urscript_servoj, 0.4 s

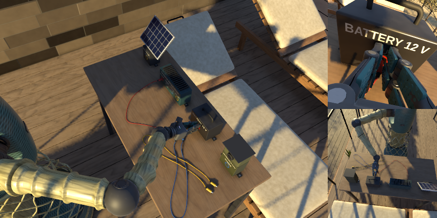R joints 104 47 48 99 1 45 117, 955 -322 64, 94 -3 -35, -3 -100 0, 11. Torso joints 646. Base. Camera 410 -889 1277, 31 50 -81, 86 -51 1
servoj([1.8075, 0.8263, 0.8300, 1.7339, 0.0234, 0.7821, 2.0402])
rq_move(230)
set_torso([0.646])
set_base([0.000, 0.000, 0.0000])

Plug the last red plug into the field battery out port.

servoj([1.8072, 0.8281, 0.8311, 1.7360, 0.0209, 0.7832, 2.0414])
rq_move(198)
set_base([0.000, 0.000, -0.0006])
